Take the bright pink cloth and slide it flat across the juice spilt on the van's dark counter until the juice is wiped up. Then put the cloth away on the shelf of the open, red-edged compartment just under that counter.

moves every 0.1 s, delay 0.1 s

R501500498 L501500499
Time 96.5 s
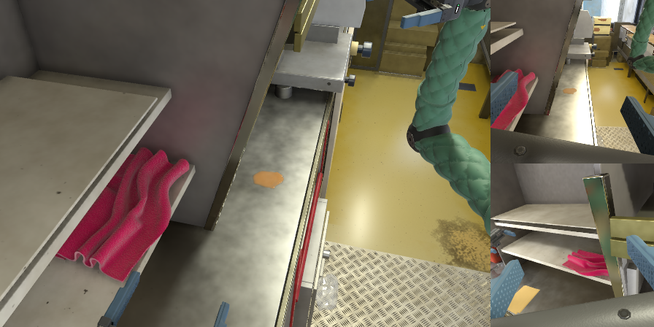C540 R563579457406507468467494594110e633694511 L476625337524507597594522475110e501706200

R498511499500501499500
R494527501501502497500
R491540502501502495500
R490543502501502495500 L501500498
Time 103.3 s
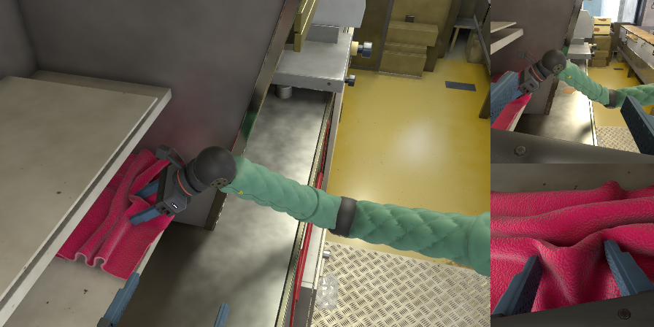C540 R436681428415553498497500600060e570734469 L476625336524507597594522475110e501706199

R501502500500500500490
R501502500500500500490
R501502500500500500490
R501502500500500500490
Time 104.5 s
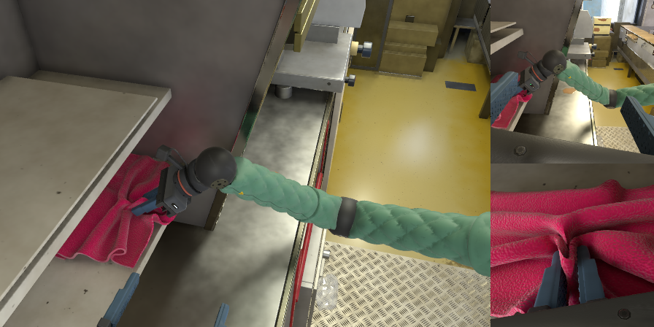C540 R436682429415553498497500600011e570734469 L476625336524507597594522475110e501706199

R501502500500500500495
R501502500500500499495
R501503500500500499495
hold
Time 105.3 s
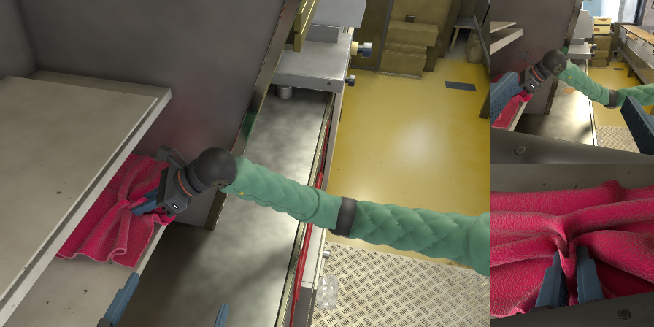C540 R436681428415553498497500600011e570734469 L476625336524507597594522475110e501706199

R528484497
R534483497500501498500
R541488496500503497500
R547494496500504497500
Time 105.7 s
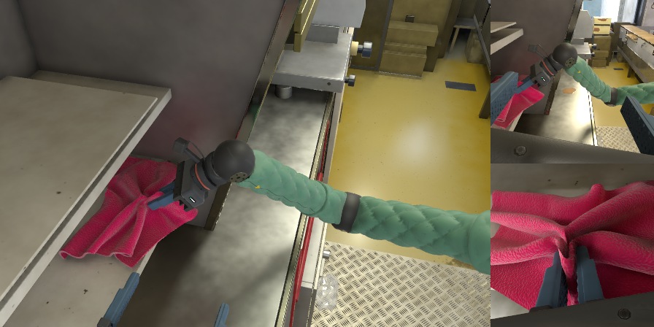C540 R448675427416554499499500600011e573732472 L476625336524507597594522475110e501706199

R551501497500505497500e519505510
R553504498500505496500e520506510
R552508501500506495500e522506511
R551512505500506495500e525506512
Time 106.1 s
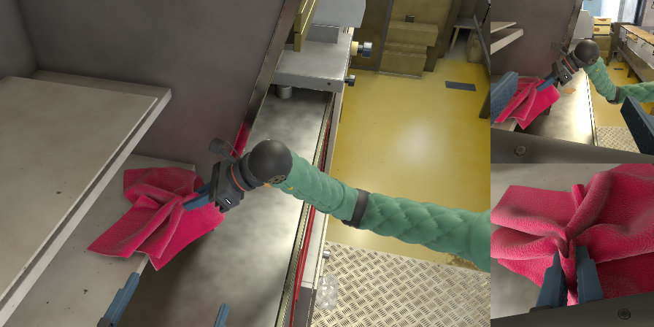C540 R468676426419558504505500600011e581734477 L476625336524507597594522475110e501706199

R546517512500507495500
R541522519500507495500
R534527526499507495500
R531532532499507495500
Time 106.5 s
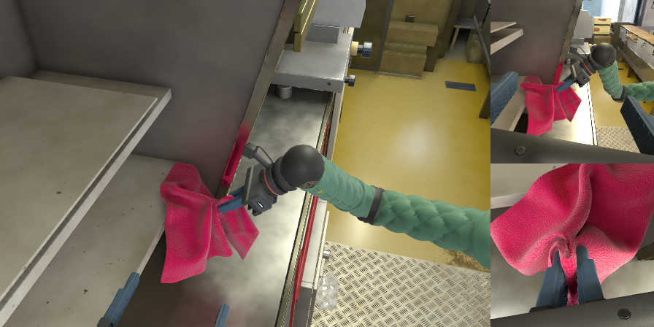C540 R486683431423563511514500599010e594736482 L476625337524507597594522475110e501706199

R529534535499507495500
R528534536500507496500
R527534536500507496500e551507510
R524533536499506495500
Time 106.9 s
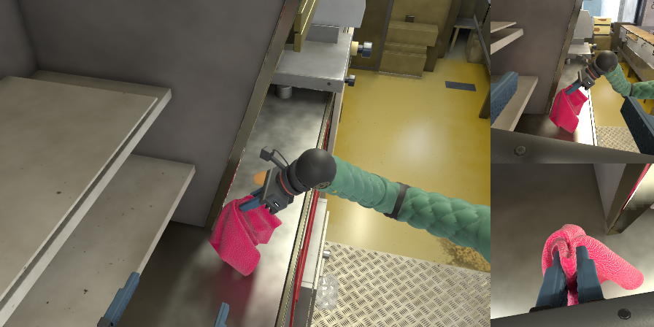C540 R498697445428568517523500597010e615739489 L476625337524507597594522475110e501706199

R520533537499506495500
R515532538499506495500
R510532537499506496500
R506530537499505496500
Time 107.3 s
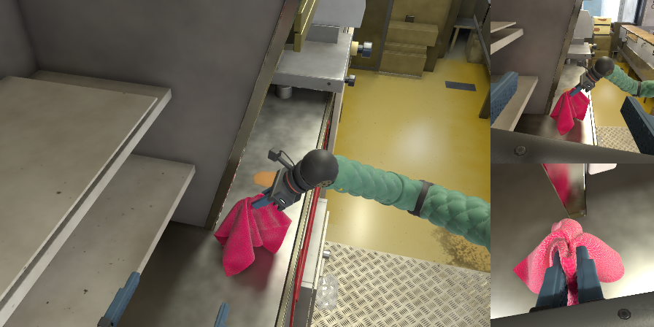C540 R505710461435573521530500595010e635740492 L476625337524507597594522475110e501706200

R503530538499505495500
R502529538499505495500e515501500
R501529538498505496500
R501529537498505496500
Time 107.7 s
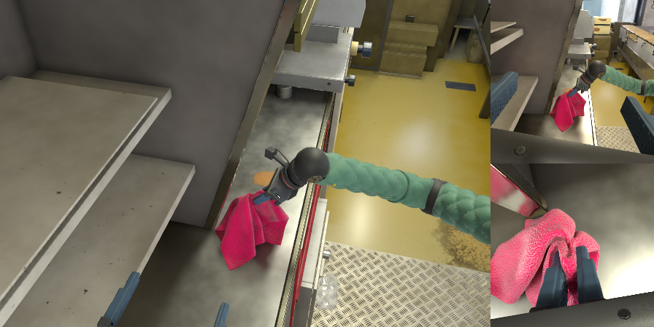C540 R506723477441577523536500593010e645739493 L476625337524507597594522475110e501706200

R501527535499505496500
R501526533499504496500
R501521527499503497500
R501517522500503497500
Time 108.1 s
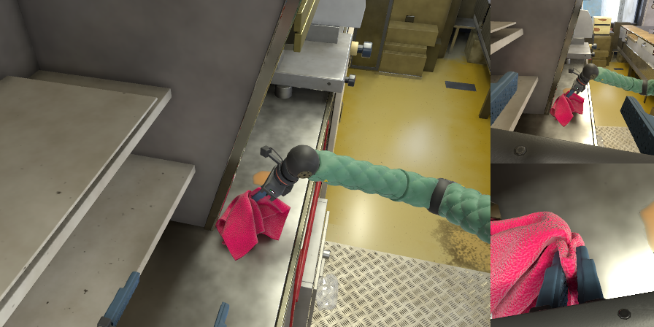C540 R506734491447581523541500591010e650739493 L476625337524507597594522475110e501706200

R501510513
hold
R501500500500501500500
hold
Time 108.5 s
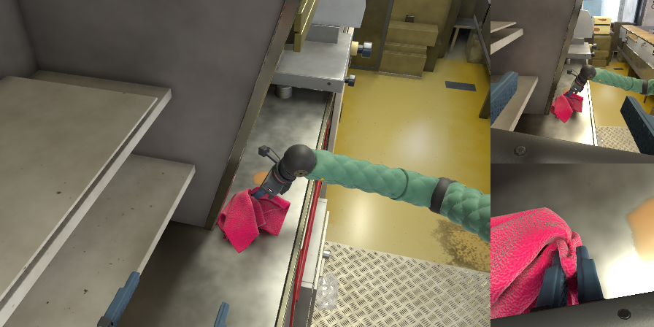C540 R506738496449582524542500591010e651739493 L476625337524507597594522475110e501706200

R501500499
hold
R501499498
hold
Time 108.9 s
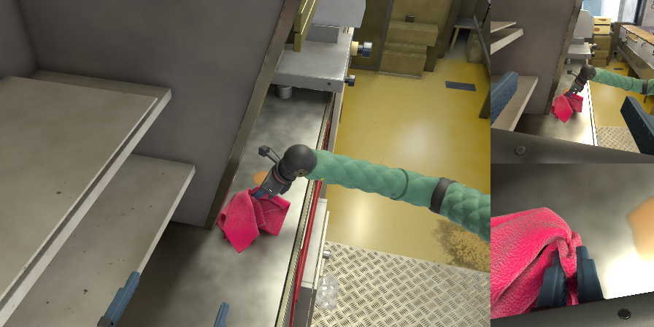C540 R507738496449582524542500591010e651739493 L476625337524507597594522475110e501706200

hold
R501500499
hold
hold
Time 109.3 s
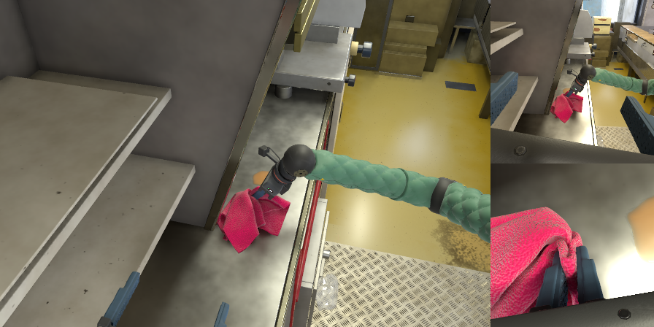C540 R506737495449582524542500591010e651739493 L476625337524507597594522475110e501706200

R502500505
R505501514
R508502525500502501500
R511502535
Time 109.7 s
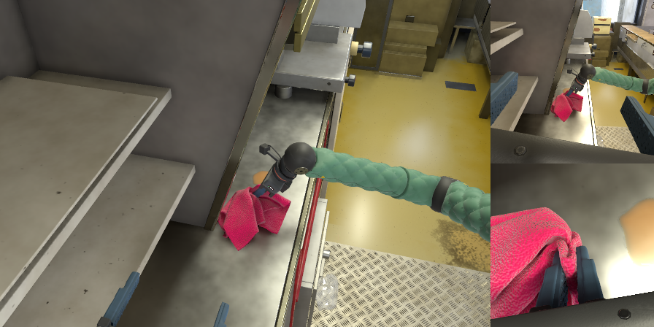C540 R508738499449582524543500590010e652738494 L476625337524507597594522475110e501706200

R512501541501502501500
R513501543
R513502543501502500500
R513501543501503501500
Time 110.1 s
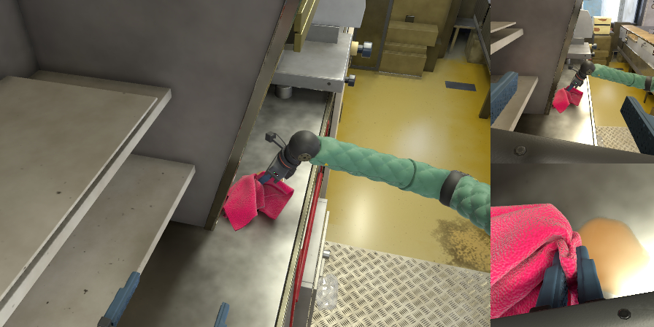C540 R512739516448582525544500590010e659734496 L476625337524507597594522475110e501706199

R512500543
R513501543
R513500543501502501500
R513500542501503501500
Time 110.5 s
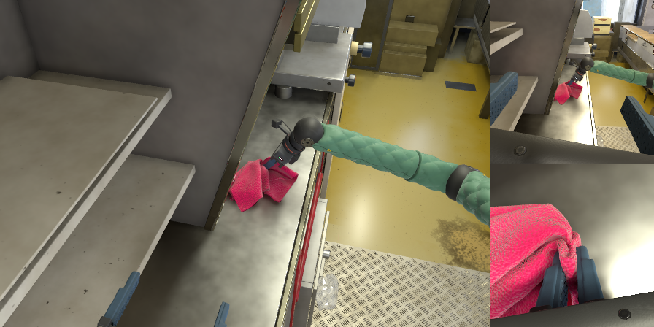C540 R517739534448581527546500589010e665730497 L476625337524507597594522475110e501706200

R515501540
R517500536501502500500
R520500523
R522500503
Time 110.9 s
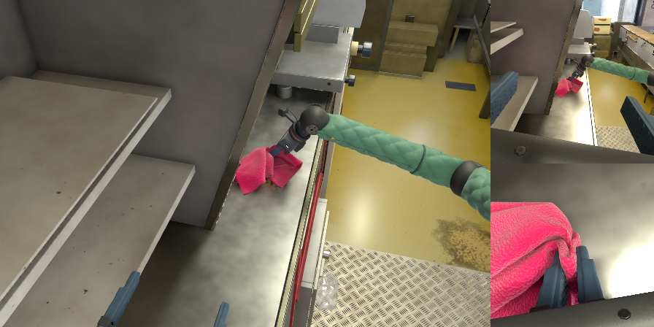C540 R524739550448580528548500588010e669727498 L476625337524507597594522475110e501706200

R516501482
R505502467
R495502459499500499500
R491502456499499499500
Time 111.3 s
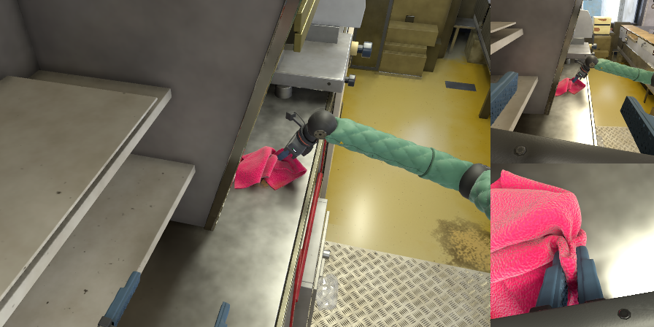C540 R528740542448580529548499588010e675728496 L476625337524507597594522475110e501706199

R489501456
R489501456500499500500
R489501455499499499500
R489501455499499499500
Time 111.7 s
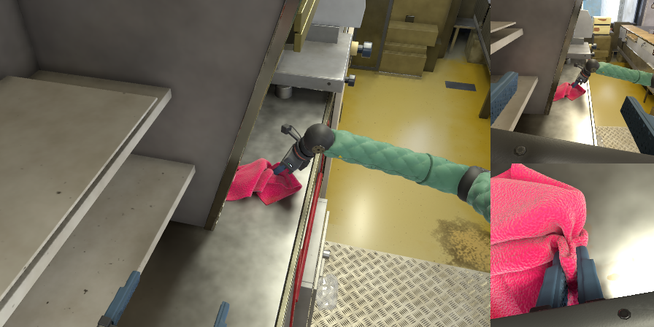C540 R523740524448581528546499589010e673730496 L476625337524507597594522475110e501706200

R486501458
R481501464500499500500
R477501478
R474501497
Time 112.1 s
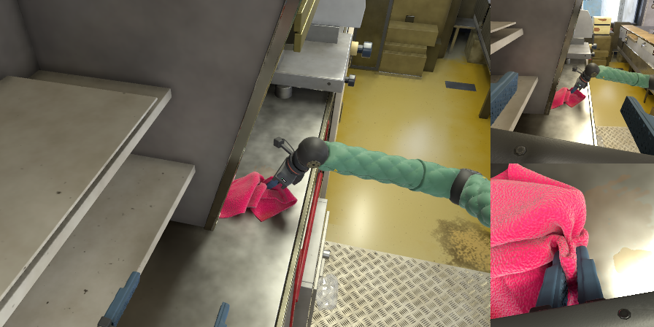C540 R516741509448581527545499589010e666732496 L476625337524507597594522475110e501706200

R480501516
R491501531
R503500539500501501500
R510500542500502501500
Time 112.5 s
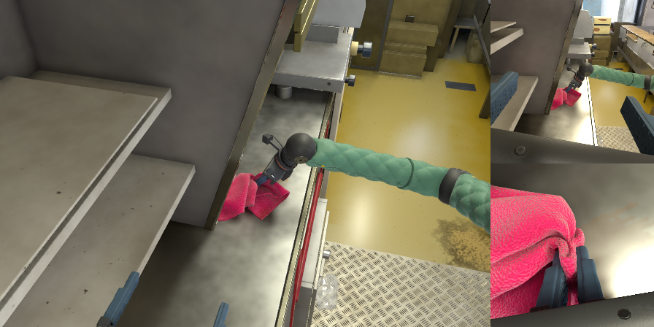C540 R509741517448581526545500589010e659732497 L476625337524507597594522475110e501706200

R512501544
R513501544501502500500
R513501543
R513500543501502500500
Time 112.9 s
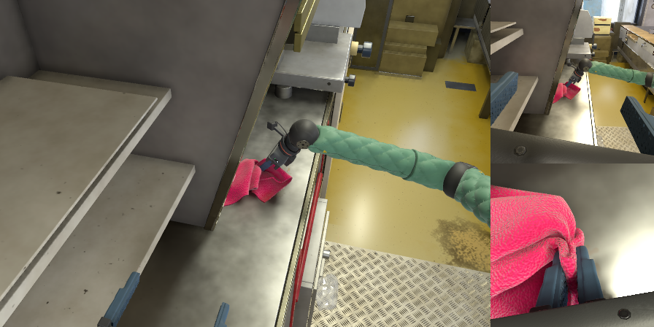C540 R514741535448581527546501589010e663728499 L476625337524507597594522475110e501706199

R513500543501502500500
R513500543501502501500
R511501537501502501500
R509500529
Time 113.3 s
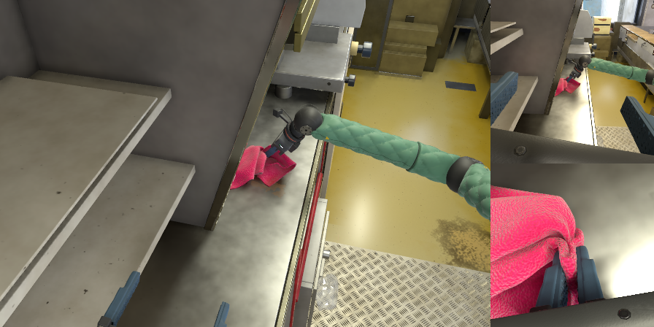C540 R519741552447580528547501588010e666724500 L476625337524507597594522475110e501706200

R506500517
R503500507
hold
R501500499
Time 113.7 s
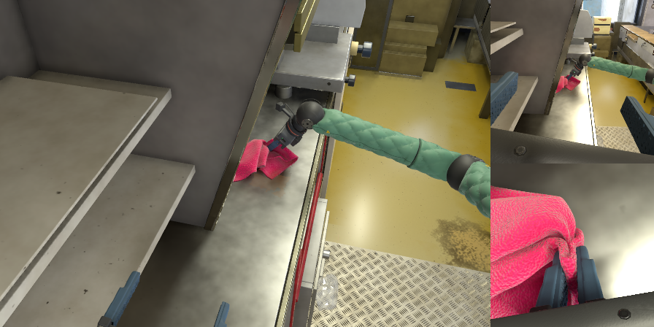C540 R521741559447580529548500588010e666723501 L476625337524507597594522475110e501706200

hold
hold
R509490495
R518479490501500500500
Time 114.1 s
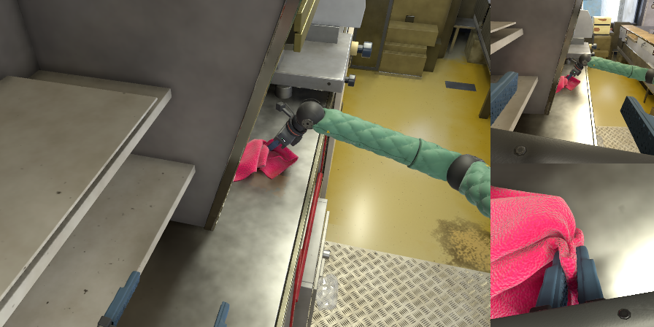C540 R521741559447580529548500588010e666723501 L476625337524507597594522475110e501706200

R525469487501499500500e520492500
R528465485500499500500e521495498
R531461484500499501500e521498496
R533460484500498501500e520501495
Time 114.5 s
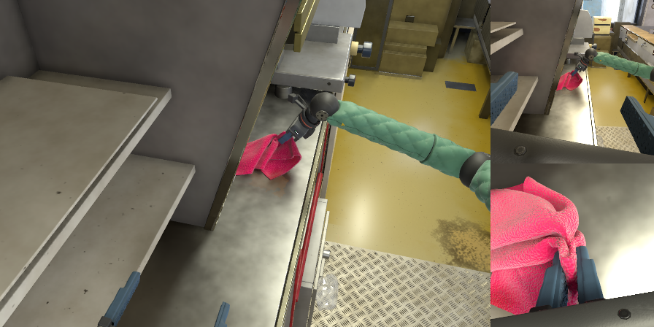C540 R531728554446579529547500588010e675720500 L476625337524507597594522475110e501706199

R534462483e518505493
R534466483500498500500
R537473482501498501500
R540483481501498501500
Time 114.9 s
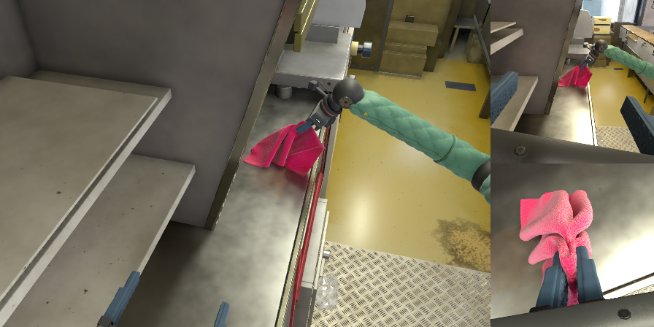C540 R545713547444578527544500590010e683723497 L476625337524507597594522475110e501706200

R545493479501498502500
R547501479501497502500
R546509479501497502500
R543514480501498503500
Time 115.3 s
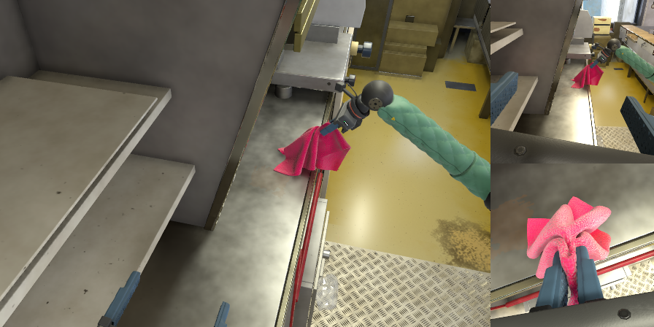C540 R563711539441576527541500591010e693735486 L476625337524507597594522475110e501707200

R538521484501498504500
R530527488502498505500
R520536494503498506500
R512543498503498508500
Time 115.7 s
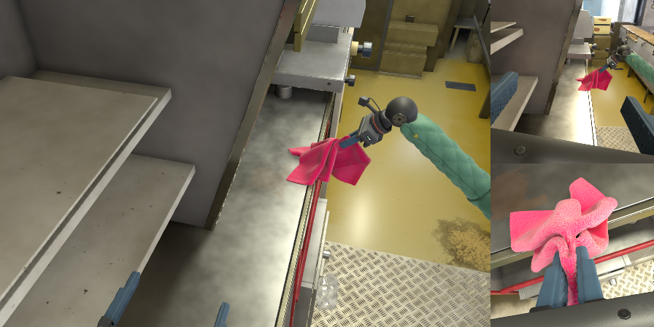C540 R577721533436572527538500592010e703749470 L476625337524507597594522475110e501707200

R506548502503498509500
R503551504503499509500
R501551504504499509500
R500553504504499510500
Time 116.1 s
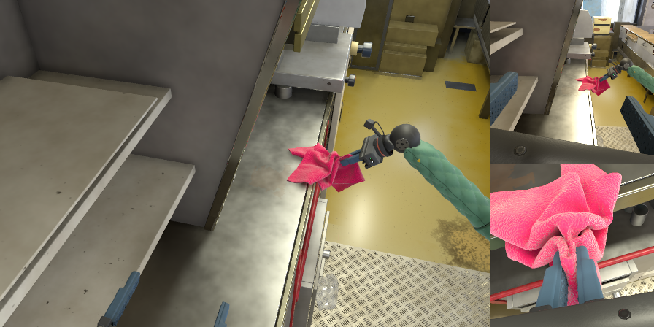C540 R579741535427563528536500593010e707763452 L476625337524507597594522475110e501707200

R501550505504499510500
R501551505503499509500
R501549504503499509500
R501545504503499509500
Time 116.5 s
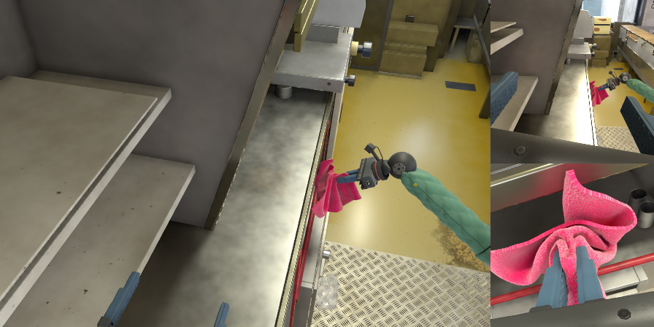C540 R579762537419551530535500594010e706773436 L476625337524507597594522475110e501707200

R501537503503500507500
R502530503503500506500e492512481
R501518501e493508489
R501506500
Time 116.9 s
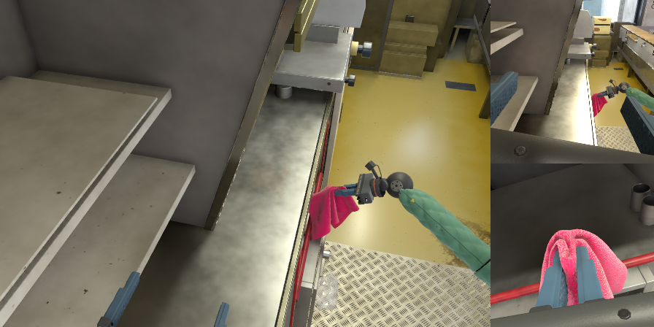C540 R580777539415542531534500594010e703780426 L476625337524507597594522475110e501707200

hold
hold
hold
hold
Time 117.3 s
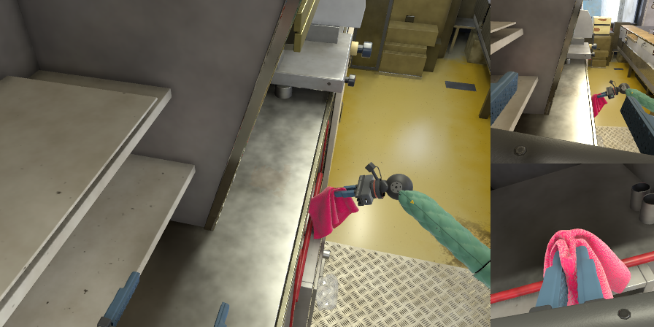C540 R580777539415542532535500594010e703780425 L476625337524507597594522475110e501707200

hold
hold
hold
hold
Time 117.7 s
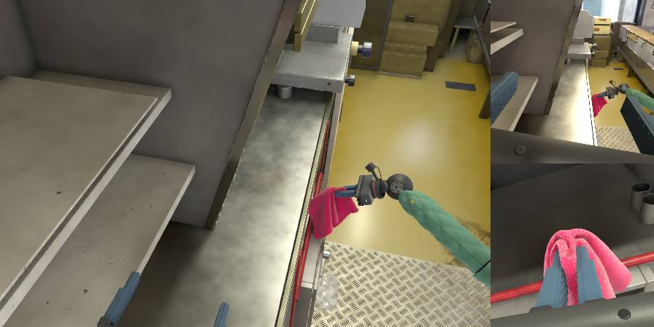C540 R580777539415542532535500594010e703780425 L476625337524507597594522475110e501707200

hold
hold
hold
hold
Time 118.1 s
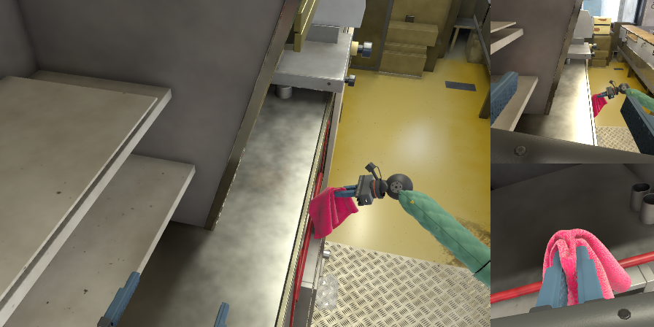C540 R580777539415542532535500594010e703780425 L476625337524507597594522475110e501707200

hold
hold
hold
hold
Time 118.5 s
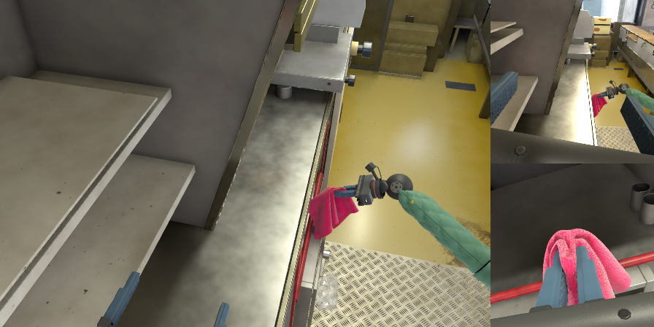C540 R580777539415542532535500594010e703780425 L476625337524507597594522475110e501707200

hold
hold
hold
hold
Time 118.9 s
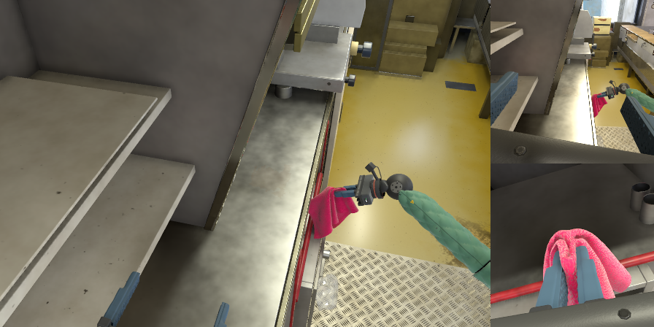C540 R580777539415542532535500594010e703780425 L476625337524507597594522475110e501707200

hold
hold
hold
hold
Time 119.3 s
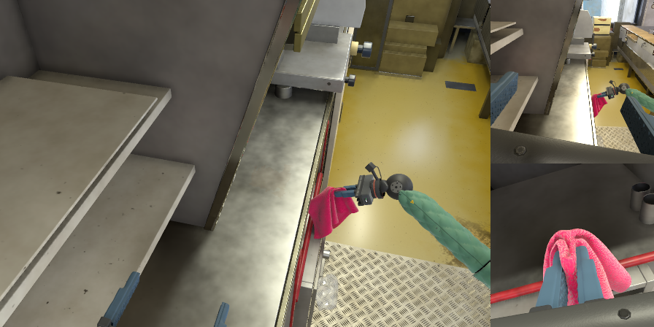C540 R580777539415542532535500594010e703780425 L476625337524507597594522475110e501707200

hold
hold
hold
hold
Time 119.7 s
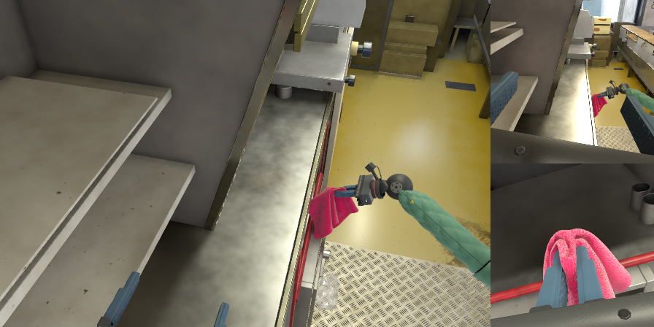C540 R580777539415542532535500594010e703780425 L476625337524507597594522475110e501707200

hold
hold
hold
hold
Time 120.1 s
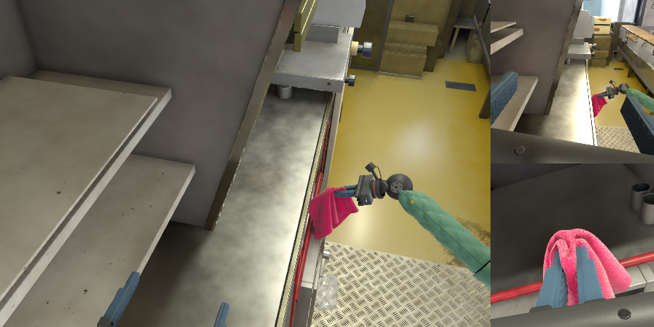C540 R580777539415542532535500594010e703780425 L476625337524507597594522475110e501707200

hold
R489506501500499500500
R476513501500498501500
R466518502500498501500
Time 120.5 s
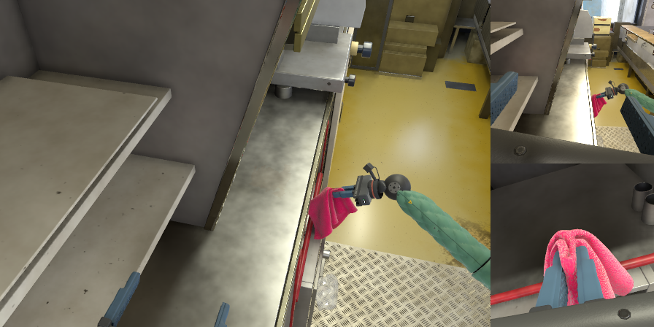C540 R576779539414542531534500594010e702780425 L476625337524507597594522475110e501707200

R462520501500498500500
R458522502500497500500e467508512
R455524501500497500500
R454524501500497501500
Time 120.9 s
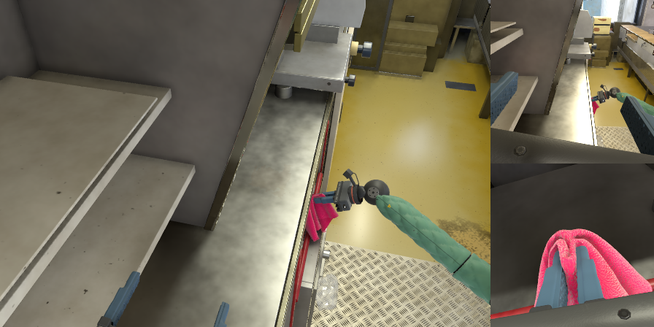C540 R560788540413541528530500595010e691783430 L476625337524507597594522475110e501707200

R454523501500497500500
R454520502500497500500e461504513
R452518502500497500500
R450517502500497500500
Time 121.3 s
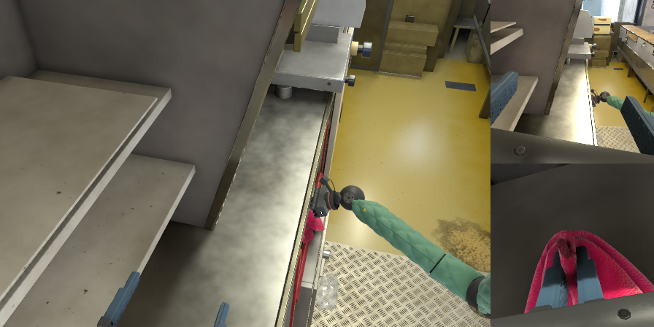C540 R540797542412541524527500596010e676786435 L476625337524507597594522475110e501706200

R452515502501498500500
R453514502501498500500e458500511
R455513502500498500500e457499510
R455512503500498499500e456497511
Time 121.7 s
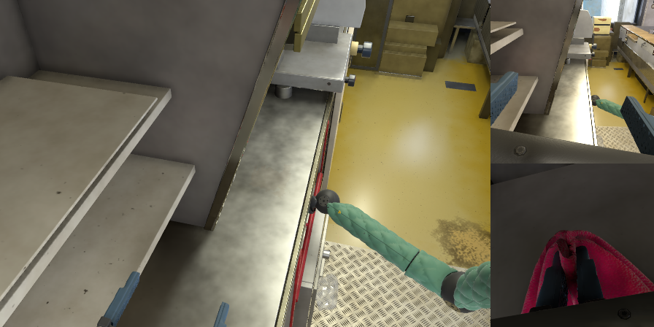C540 R520804543411540522524500597010e659786441 L476625337524507597594522475110e501706200

R457512504
R457511504500500499500
R459511504499500499500
R463509504e460492508
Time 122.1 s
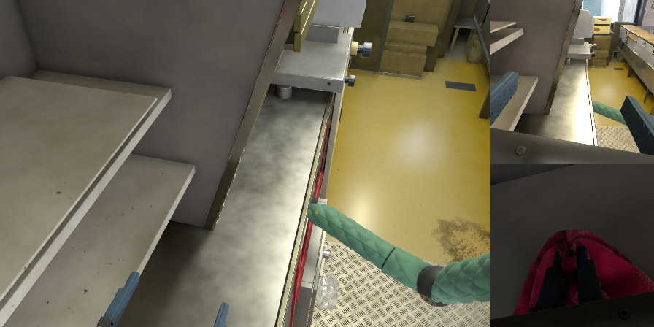C540 R501809545412542521523500597010e642784445 L476625337524507597594522475110e501706200

R466509504500499498500e462491506
R470508502
R476506502
R486503500
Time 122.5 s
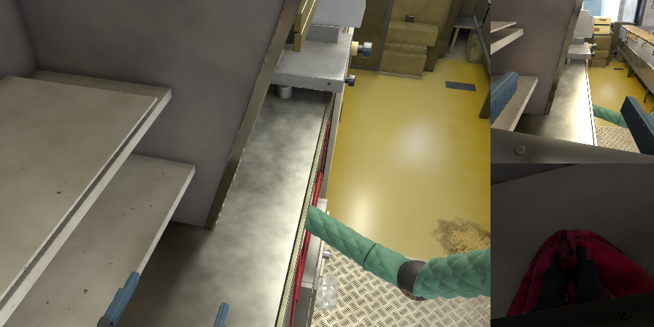C540 R488812547412543520523500597010e627781448 L476625337524507597594522475110e501706200

R496501499500500500500
hold
R501499500500500500500
hold
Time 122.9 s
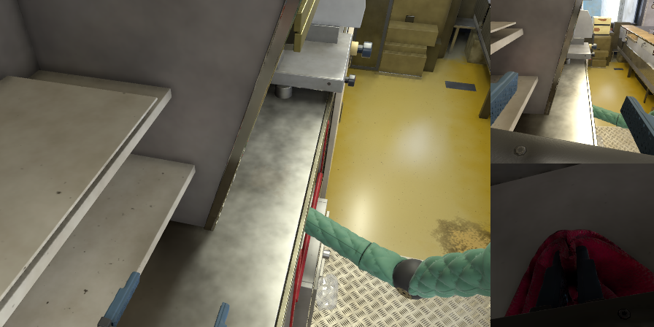C540 R485813547412544521523500597010e624780448 L476625337524507597594522475110e501706199

hold
R501500499
hold
R501500499500499500527
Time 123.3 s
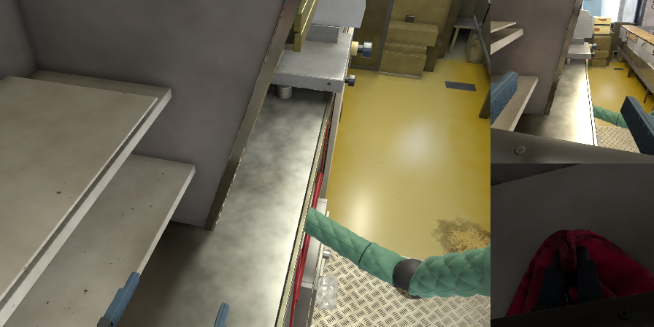C540 R485813547413544521523500597010e624780448 L476625337524507597594522475110e501706199

R501499500
R503496500500500500540
R504491499500500500540
R507487498500500500533
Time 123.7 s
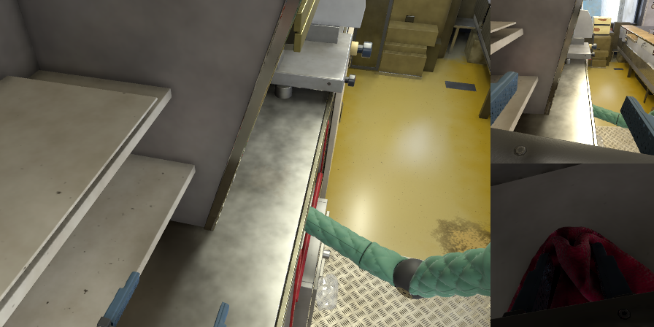C540 R486812547413544521523500597052e624780449 L476625337524507597594522475110e501706200

R510483498
R519484496500499500510
R531485495e527507495
R542490493500500501511
